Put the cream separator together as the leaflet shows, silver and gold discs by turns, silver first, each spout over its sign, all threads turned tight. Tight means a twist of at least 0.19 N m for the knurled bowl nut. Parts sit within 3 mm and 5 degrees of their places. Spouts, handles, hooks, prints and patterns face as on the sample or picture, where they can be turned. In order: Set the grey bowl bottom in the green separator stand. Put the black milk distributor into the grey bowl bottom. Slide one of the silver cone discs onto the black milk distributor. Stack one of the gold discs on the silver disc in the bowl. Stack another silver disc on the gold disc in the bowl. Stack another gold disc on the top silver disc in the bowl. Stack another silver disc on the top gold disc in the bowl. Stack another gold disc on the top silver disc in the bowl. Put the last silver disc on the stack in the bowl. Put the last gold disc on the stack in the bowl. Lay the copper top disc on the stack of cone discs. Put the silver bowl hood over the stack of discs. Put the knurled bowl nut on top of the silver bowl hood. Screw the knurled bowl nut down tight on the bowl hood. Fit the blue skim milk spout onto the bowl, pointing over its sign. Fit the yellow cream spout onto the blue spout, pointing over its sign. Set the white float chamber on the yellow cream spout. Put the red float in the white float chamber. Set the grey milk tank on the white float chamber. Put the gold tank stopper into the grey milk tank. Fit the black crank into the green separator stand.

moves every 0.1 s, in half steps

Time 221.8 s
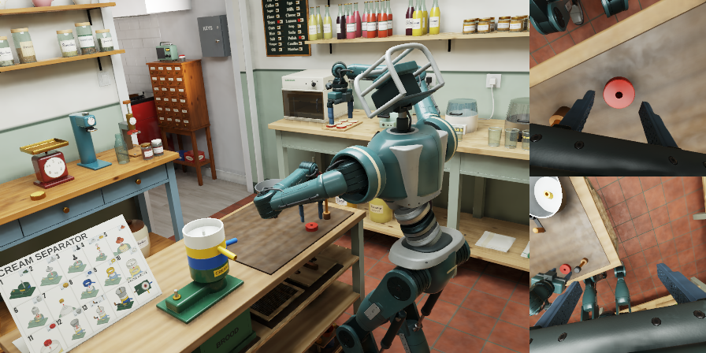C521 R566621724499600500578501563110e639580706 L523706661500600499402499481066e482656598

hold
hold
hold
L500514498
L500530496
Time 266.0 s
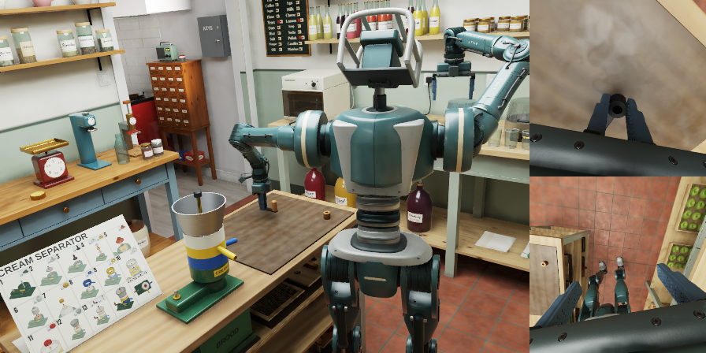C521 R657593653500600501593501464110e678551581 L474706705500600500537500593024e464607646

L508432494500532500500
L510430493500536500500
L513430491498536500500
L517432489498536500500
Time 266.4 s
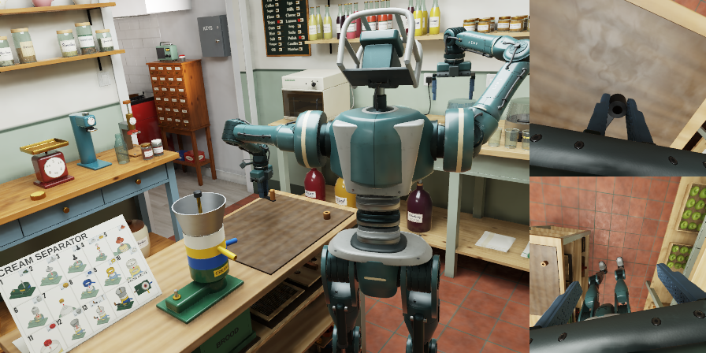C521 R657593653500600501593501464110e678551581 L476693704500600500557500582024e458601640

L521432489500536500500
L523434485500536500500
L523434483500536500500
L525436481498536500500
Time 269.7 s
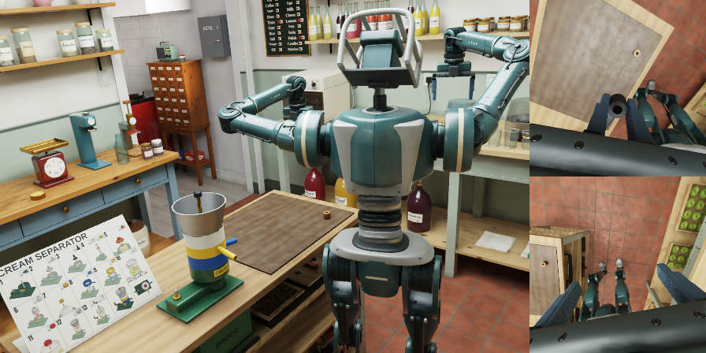C521 R656593653500600501593501464110e677551581 L518625676500600500588500453024e457588637

L498500500 B480508503
B469513505
B459517507
B452520508
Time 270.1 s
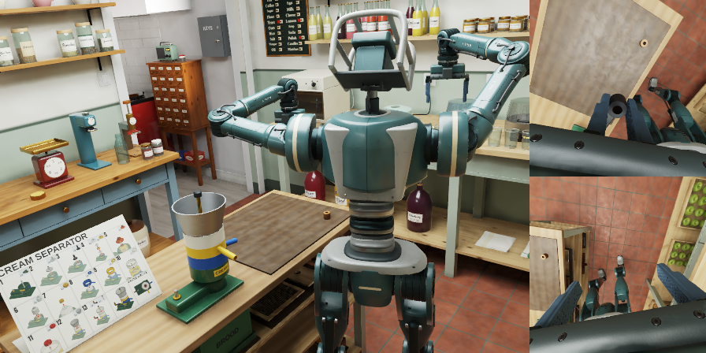C521 R646593645500600501594501466110e668551573 L507625666500600500589500454024e446588626

B446522508
B442524509
B440525510
B440525510
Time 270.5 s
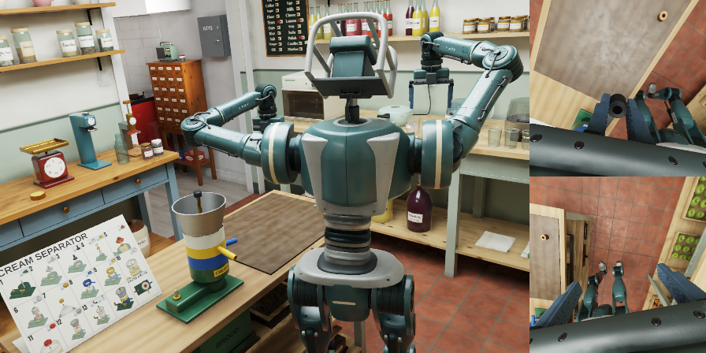C521 R625593627500600501595501468110e649551556 L486625644500600500590500456024e426588603

B441524510
B444523509
B450521509
B457518507
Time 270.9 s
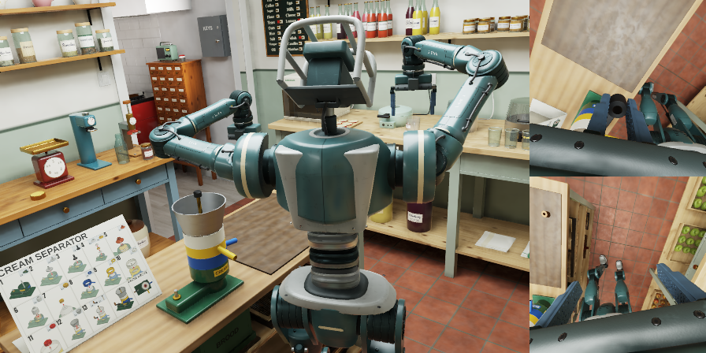C521 R605593609500600501596500471110e631551539 L465625622500600500591500459024e407588579

B465514506
B475510504
B485506503
B494503501
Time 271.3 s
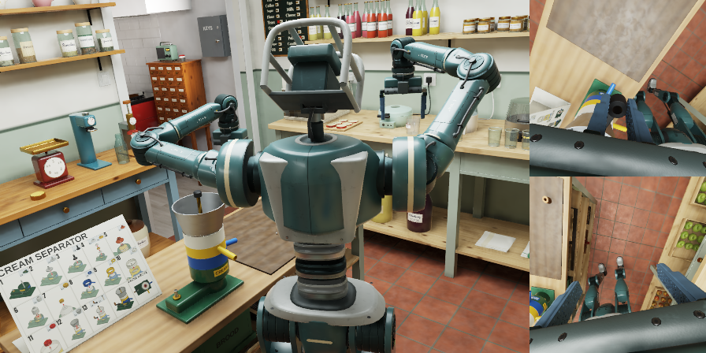C521 R595593600500600501596500472110e623551531 L455625612500600500592500460024e398588568

B493504501
B485508502
B473514505
B463519507
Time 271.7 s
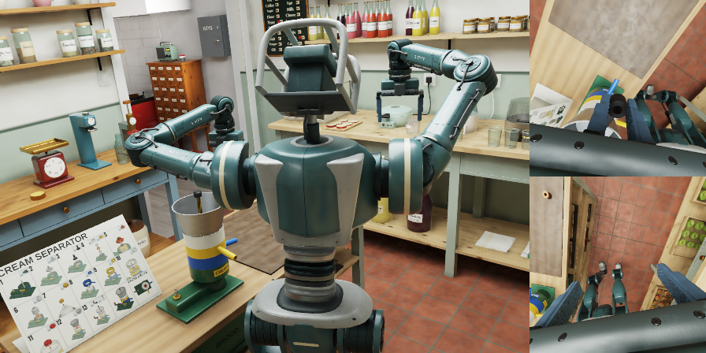C521 R591593597499600500596501473110e618551527 L451625607499600499592500461024e393588562

B455523508
B449526508
B445529509
B442530510
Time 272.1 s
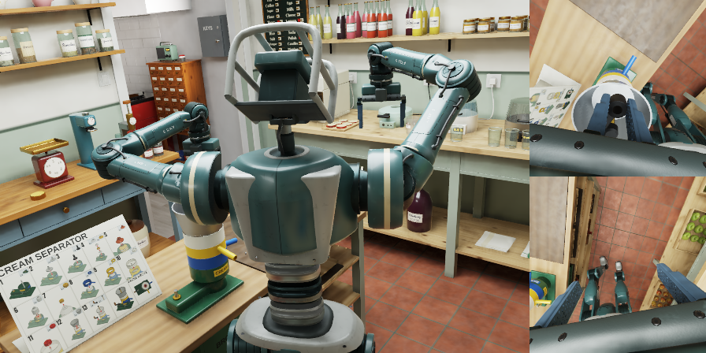C521 R571593581499600501597501475110e601551512 L431625587500600500593500463024e375588541

B441530510
B443529510
B446528510
B451525509
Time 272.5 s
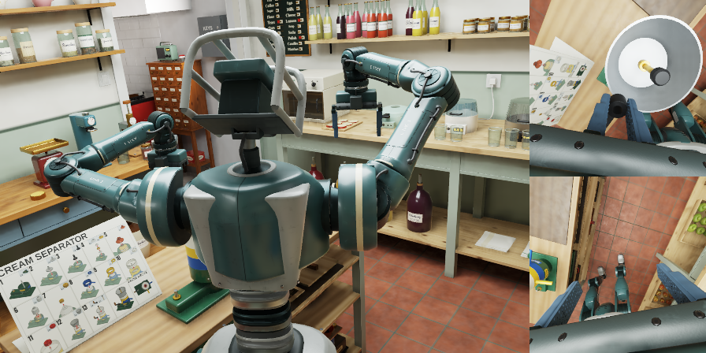C521 R549593562500600501598500478110e581551494 L409625564500600500594500466024e354588516

B457522507
B466518506
B475513505
B485508503
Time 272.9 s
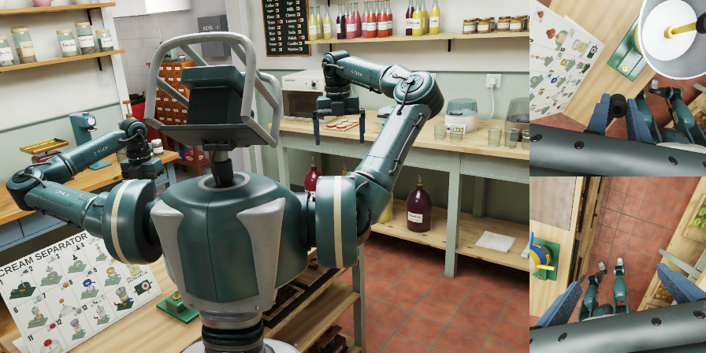C521 R536593549500600501598500480110e569551482 L395625549500600500595500468024e342588500

hold
hold
L502502502 B500500500
L500516500
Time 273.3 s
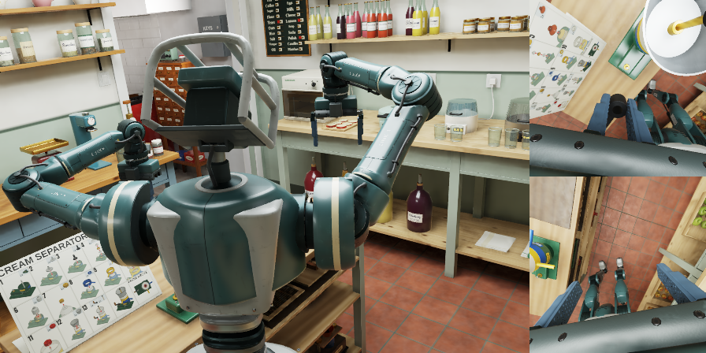C521 R535593549500600501598501480110e568551481 L395625548500600500595500468024e341588499

L498534498
L500558500
L502580504
L500592502
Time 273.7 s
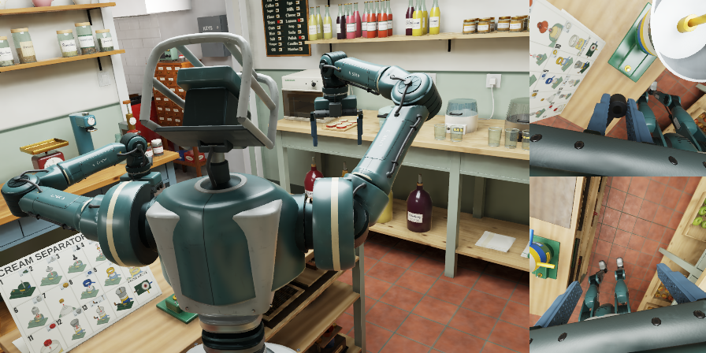C521 R535593548500600501598501480110e568551481 L394637548500600500595500468024e340591498

L500598500
L500600500
L500600500
L500600502498500500500e505512512
